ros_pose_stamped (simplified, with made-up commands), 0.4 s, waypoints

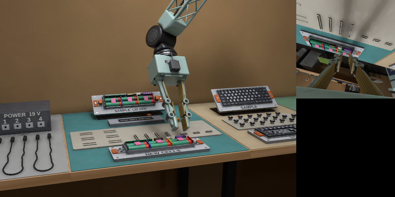R 674 -268 76, 2 66 -75, -99 -9 -11, 28. Base. Camera 1064 738 421, -26 -93 -24, -96 27 0
pose: {position: {x: 0.6741, y: -0.2682, z: 0.0757}, orientation: {x: -0.703, y: 0.616, z: 0.226, w: 0.273}}
gripper: {position: 0.0282}
base: {forward: 0.0000, left: 0.0000, turn_left: 0.000}

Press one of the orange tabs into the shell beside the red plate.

pose: {position: {x: 0.6471, y: -0.3414, z: 0.0806}, orientation: {x: -0.855, y: 0.427, z: 0.079, w: 0.282}}
base: {forward: 0.0001, left: 0.0000, turn_left: 0.000}
